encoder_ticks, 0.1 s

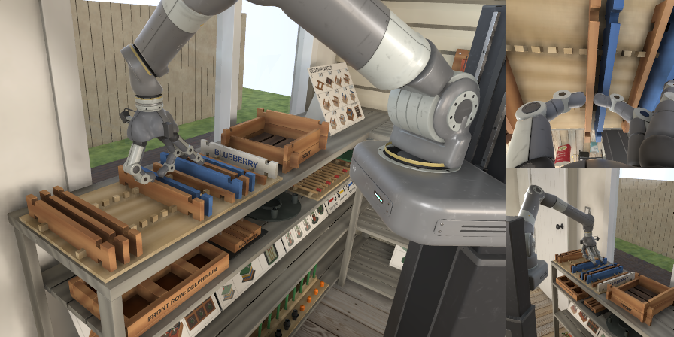R joints -21 56 -58 98 32 69 56, 591 -199 70, -4 -4 -100, -64 -77 5, 12, tips 0 -19 158, 30 124 157, 0 16 160, -30 124 158. Torso joints 790. Base. Camera 434 618 448, -9 -92 -39, -100 7 6
1810,2684,1385,3157,2414,2838,2681,12,0,-19,158,30,124,157,0,16,160,-30,124,158,790,0,0,2048

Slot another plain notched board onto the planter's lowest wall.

1812,2692,1392,3162,2426,2826,2680,12,0,-19,158,30,124,158,0,15,161,-30,125,158,790,0,0,2048
